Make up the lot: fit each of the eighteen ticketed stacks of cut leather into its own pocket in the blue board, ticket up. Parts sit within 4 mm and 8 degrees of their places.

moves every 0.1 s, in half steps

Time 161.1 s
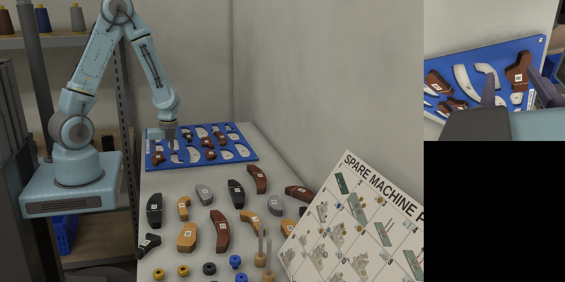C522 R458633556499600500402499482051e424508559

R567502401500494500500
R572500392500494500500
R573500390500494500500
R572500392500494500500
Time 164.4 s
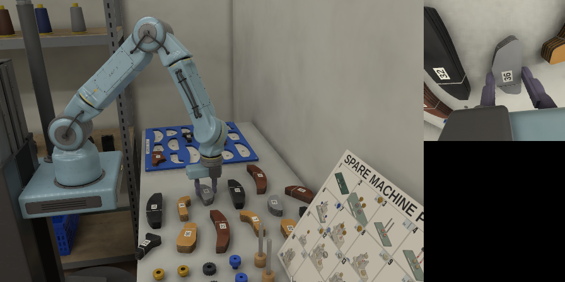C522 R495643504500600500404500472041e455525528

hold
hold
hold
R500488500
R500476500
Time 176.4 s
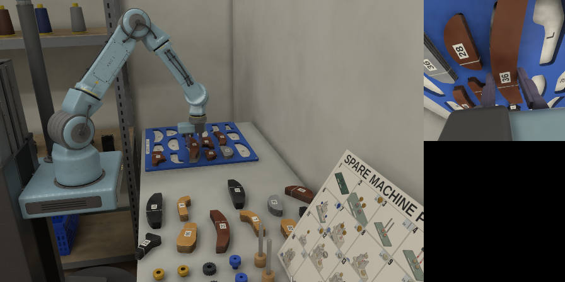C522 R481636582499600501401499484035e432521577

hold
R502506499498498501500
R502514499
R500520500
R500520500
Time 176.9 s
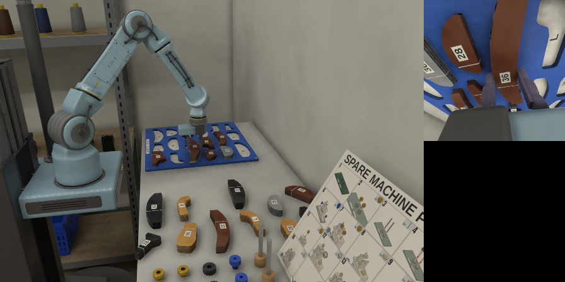C522 R482639582499600500401499483035e433523578

R500516500
R500512500
R500508500
hold
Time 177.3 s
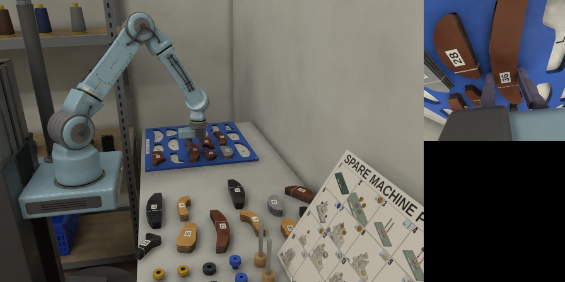C522 R482642582499600500402499483035e435525579

hold
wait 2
R500500500500500500510
R500500500500500500506
hold
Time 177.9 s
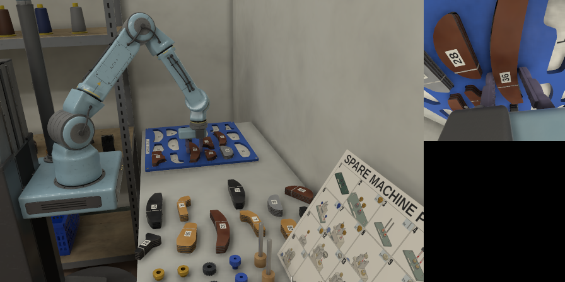C522 R482642582499600500402499483045e435525579

hold
R500494500
R502484499
R504472498
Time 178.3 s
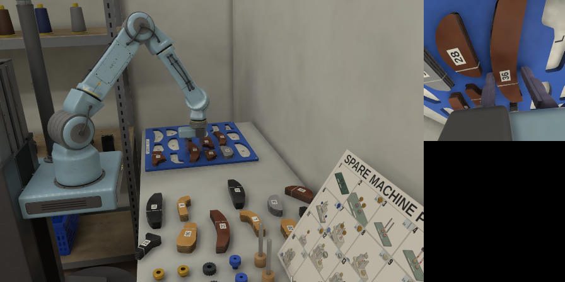C522 R482640582499600500402499483041e434524579

R505462496
R507464486500500500511
R515478468
R526490448
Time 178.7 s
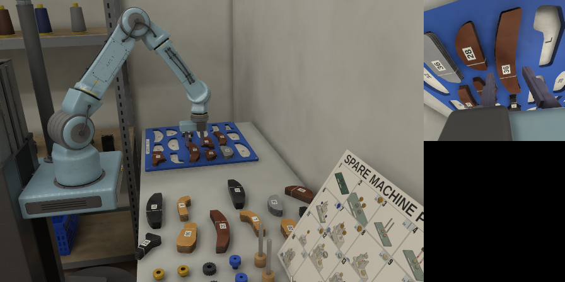C522 R484634579499600500402499483050e432520575

R535498427500502500500
R542500409
R547500394500502500500
R551500388
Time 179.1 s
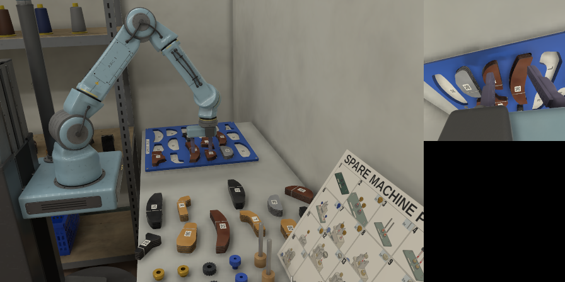C522 R493633560499600500401499484052e440521565

R553500387499502498500
R553500387
R552500385500502500500
R552500385500502500500
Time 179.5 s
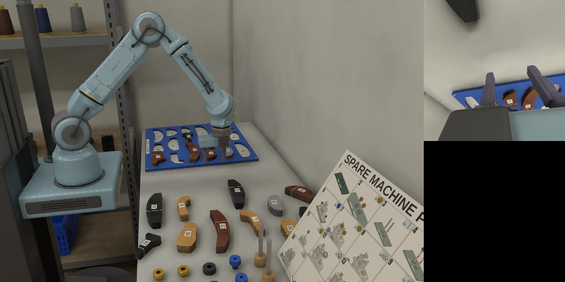C522 R505633535499600500401499485052e450524552

R551500388
R549502393499502498500
R545502405
R537502422500502500500
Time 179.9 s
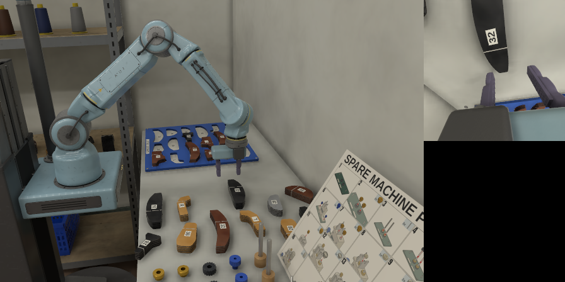C522 R515634513499600500401500486052e459530539

R526506442
R518508460
R511510478
R505512491
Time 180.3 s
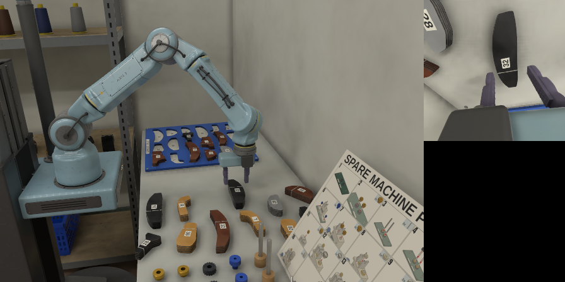C522 R520635503499600500401499487052e463534533

R501516497
R499516498
R500512500
hold
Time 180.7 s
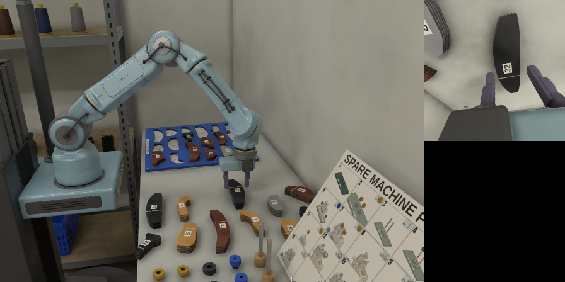C522 R520638503499600500401499487052e464536532

hold
R500500500
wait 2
R500506500
R499512498500502500500
R499518498
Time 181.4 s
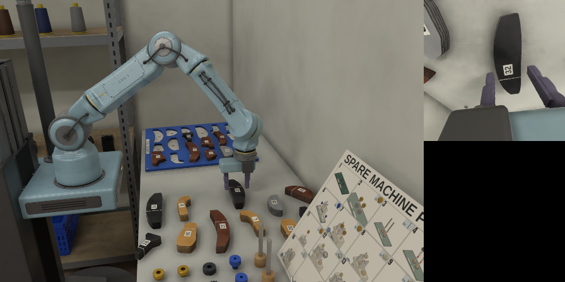C522 R520639503499600500401499487052e465537532

R500520500
R501516502
R500510500
hold
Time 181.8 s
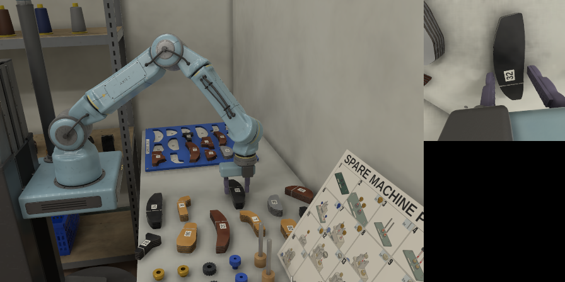C522 R520643503499600500401499488052e466538532

R500502500
R500500500500500500481
hold
R500500500
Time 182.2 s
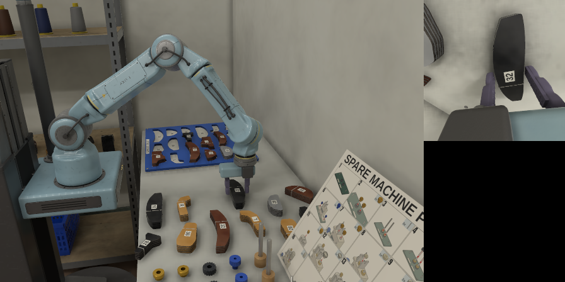C522 R520643503499600500401499488044e466539532

hold
hold
hold
hold
hold
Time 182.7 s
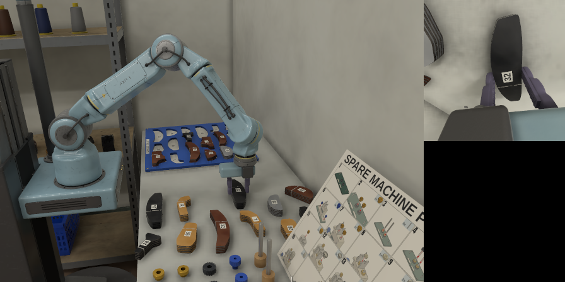C522 R520643503499600500401499488042e466539532

R500488500
R501476502
R500464504
R502460510
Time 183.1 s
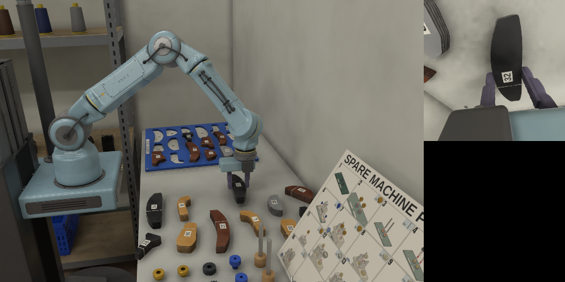C522 R520638503499600500401499488042e464536533

R504460524
R505462543
R509474568500498500500
R511484589
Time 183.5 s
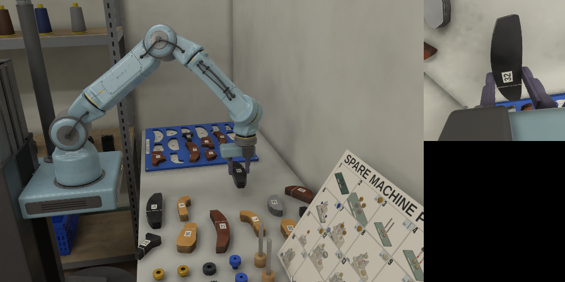C522 R521631515499600500401499487042e461532538

R515492609500498500500
R515496619500498500500
R516500621500498500500
R516502623
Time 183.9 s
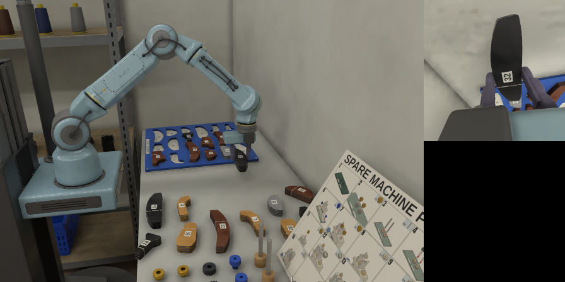C522 R524630540499600500401499486042e459533552

R516500623500498500500
R516500623
R516500623502498499500
R516500621502496499500
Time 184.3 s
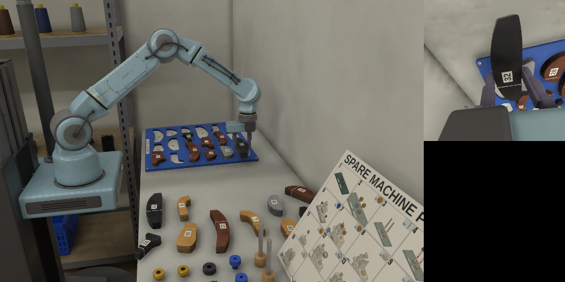C522 R528630567499600500401499485042e457538566

R514502607
R512504597
R509506574
R507506553500498500500
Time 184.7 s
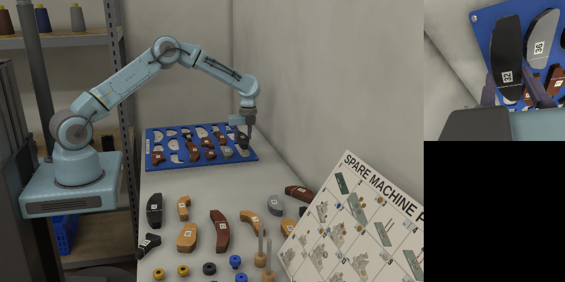C522 R530631586499600500401499484042e457545575

R506508530
R502512516
R500516506
R501520502
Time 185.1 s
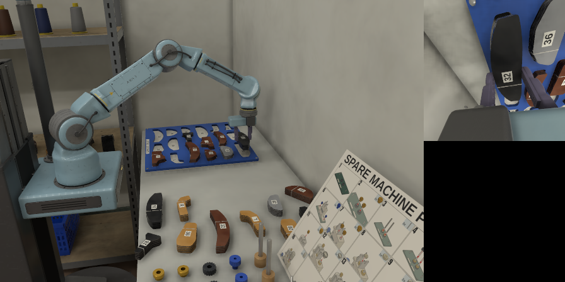C522 R530634589499600500401499483042e458548578

R500518500
R500512500
hold
R500502500
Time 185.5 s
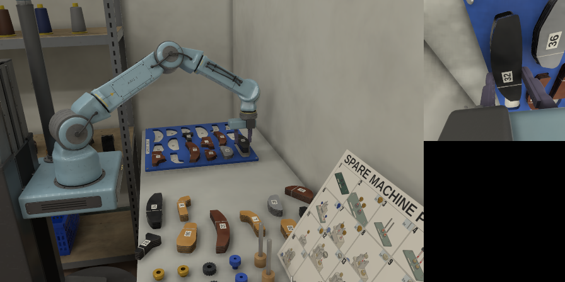C522 R530636589499600500401499483042e458549578

R499502498
hold
hold
hold
R500506500
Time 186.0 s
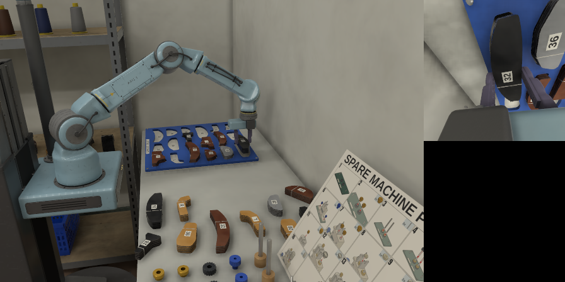C522 R530637589500600500401500483042e458549578

R502514499
R502520499
R500520500
R497518499
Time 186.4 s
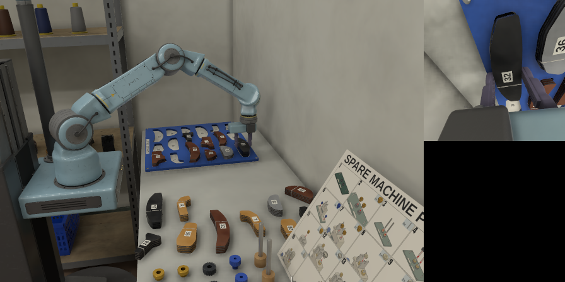C522 R530641589499600500401499483042e459551578

R500514500
R500506500
R500502500
hold
hold
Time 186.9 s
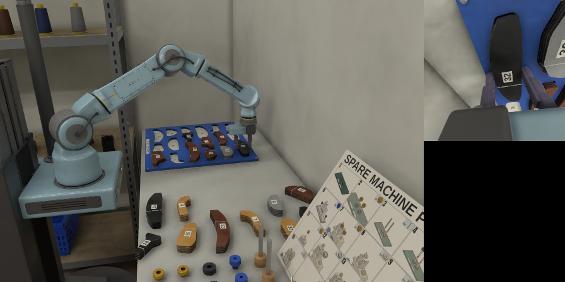C522 R530642589499600500401499483042e460552578

hold
R500502500500500500510
R500502500500500500506
hold
hold
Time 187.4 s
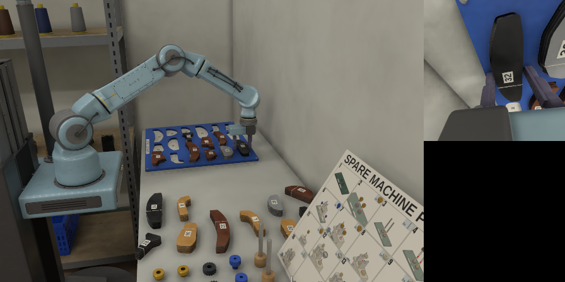C522 R530642589499600500401499483048e460552578

R503492501
R504482500
R504470498
R501462493
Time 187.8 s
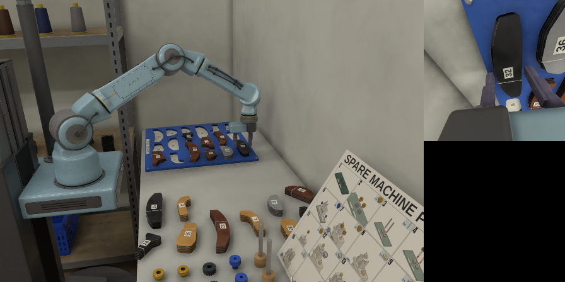C522 R531639589499600500401499483048e459551578

R503464481
R504478464500502500500
R508492440500504500500
R511498416500504500500
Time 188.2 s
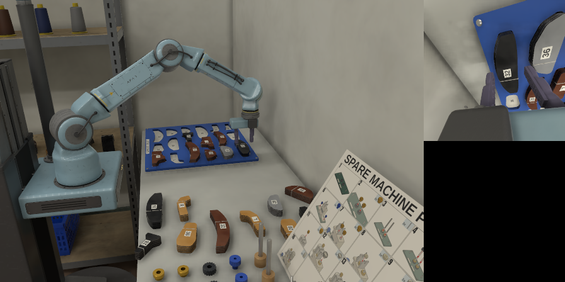C522 R532634583500600500401500484048e459547574

R513498395500504500500
R515498379500506500500
R516500372500506500500
R516502370500506500500
